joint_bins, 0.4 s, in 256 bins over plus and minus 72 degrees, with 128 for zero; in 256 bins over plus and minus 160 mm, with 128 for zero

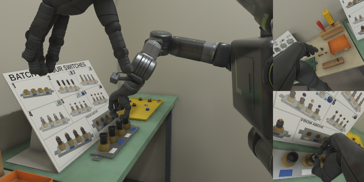R joints 109 19 -105 107 68 -97 124, 491 -70 69, 0 0 -100, 80 -60 0, 5, tips 18 32 107, 18 58 108, 7 45 63, -10 42 56, -22 42 51. L joints 108 71 -56 107 85 -101 33, 439 370 311, 0 0 -100, -100 0 0, 96, tips 15 12 123, 21 -106 124, 4 -106 125, -13 -107 122, -28 -104 102. Torso joints 216. Base. Camera 325 672 343, 13 -97 -22, -99 -13 -2

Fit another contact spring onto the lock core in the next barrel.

126 128 127 128 126 129 129 0 128 128 128 128 128 128 128 128 128 128 128 128 128 128 128 128 128 128 128 128 128 128 255 128 128 128 128 128 128 128 128 128 128 128 128 128 128 128 128 128 128 128
